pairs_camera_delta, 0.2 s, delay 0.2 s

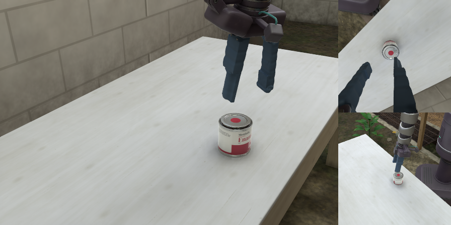R 132 -41 806, -10 82 56, -89 17 -42, 79. Camera 480, -3 -88 -47

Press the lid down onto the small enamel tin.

position x=-11 y=-21 z=-27 rotation rx=-0.6 ry=+0.0 rz=+0.0
